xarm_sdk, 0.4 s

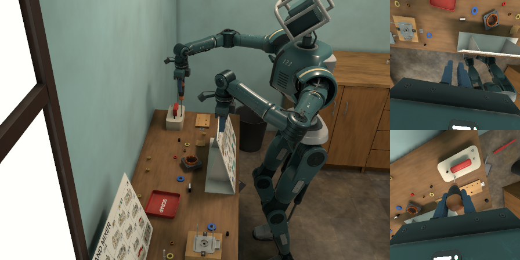R 547 -275 237, 0 -1 -100, -37 -93 1, 30. L 429 298 371, 0 0 -100, -32 -95 0, 13. Base. Camera 684 1620 1275, -9 -82 -56, -99 10 2
right.set_servo_cartesian([546.6, -275.4, 237.3, 179.3, 0.0, -21.7])
right.set_gripper_position(230)
left.set_servo_cartesian([428.8, 297.9, 371.3, -180.0, 0.0, -18.5])
left.set_gripper_position(98)
base.move(0.0, 0.0, 0.0)

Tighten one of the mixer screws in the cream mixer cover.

right.set_servo_cartesian([547.1, -274.6, 228.5, 179.4, -0.3, -39.8])
right.set_gripper_position(0)
left.set_servo_cartesian([428.5, 297.9, 371.3, -180.0, 0.0, -18.5])
